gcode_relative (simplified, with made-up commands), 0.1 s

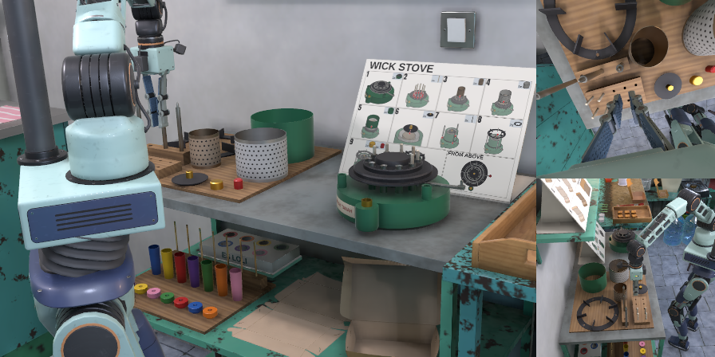R 200 578 1004, 0 -1 -100, 58 -82 1, 17. Base. Camera -43 -1182 1408, 27 91 -31, 95 -30 -5

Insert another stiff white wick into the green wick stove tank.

G91 G1 X-12.6 Y14.0 Z-2.3 A0.0 B-0.4 C0.8 S16.4
